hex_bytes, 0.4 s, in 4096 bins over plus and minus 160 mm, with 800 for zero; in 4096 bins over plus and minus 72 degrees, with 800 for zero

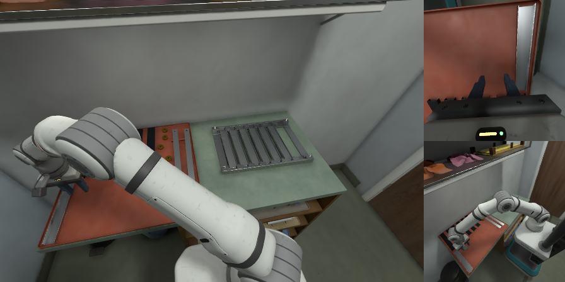R -487 620 340, 0 100 1, -98 0 -20, 42. Base. Camera 1519, 0 73 69, 100 0 0

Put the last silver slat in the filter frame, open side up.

87AAB48638008008009DF800800800
